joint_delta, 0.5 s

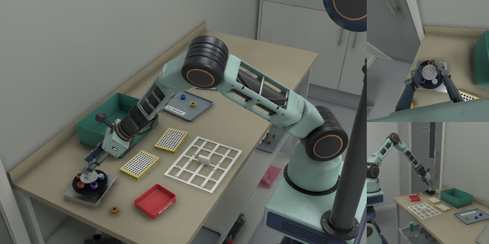R joints -36 49 -33 105 122 29 59, 684 175 118, 63 29 -72, 46 -88 5, 42. Torso joints 407. Base. Camera -130 913 1035, 43 -69 -59, -86 -51 -3

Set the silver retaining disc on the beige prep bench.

R504505504505535508504500 B500500500
